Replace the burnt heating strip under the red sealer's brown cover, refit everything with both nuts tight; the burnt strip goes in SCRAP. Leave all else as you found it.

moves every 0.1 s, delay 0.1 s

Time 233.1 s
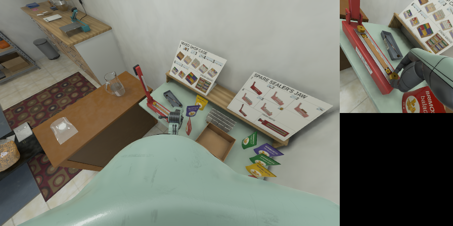C560 R512705355500600500532500595011t518535648i521576650m509554576r487552567e501667241

R499499500500517500500
R499500500500517500500
R499499500500517500500
R499499500500517500500
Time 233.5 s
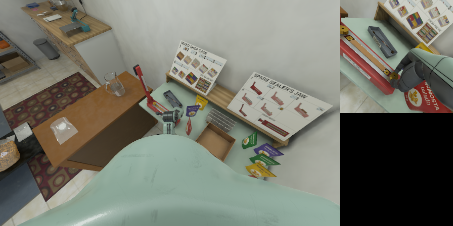C560 R512705355500600500555500583011t518535648i521576650m509554576r487552567e501667243

R499500500499517500500t505516496
R499499500499517500500
R499499500500517500500
R499500501500517500500
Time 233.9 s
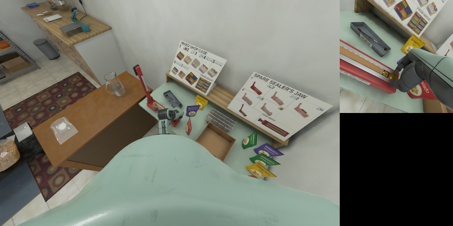C560 R512705354500600500575500566011t519535648i521576650m509554576r487552567e500667248

R499499501499517500500
R499499501499516500500
R499500501500516500500
R499499501500517500500
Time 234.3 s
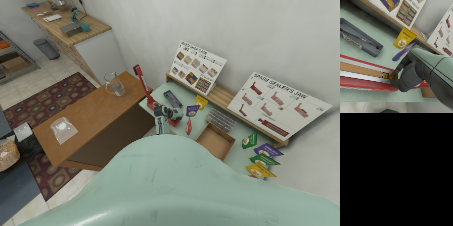C560 R512705354500600500590500545011t520535648i521575650m509554576r487552567e499666254

R499499501500517500500
R499500502499515500500
R499499501499509500500
hold
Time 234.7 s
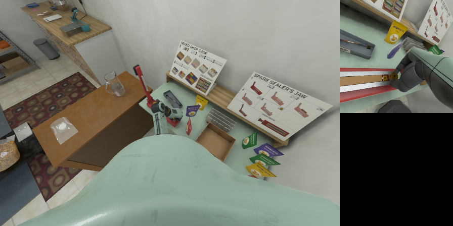C560 R512705354500600500597500522011t519535648i521576650m509554576r487552567e498665260

hold
Rt502511498i502488497
Rt500503499i500496499
Rt500499500i500501500
R500500501
Rt501499500
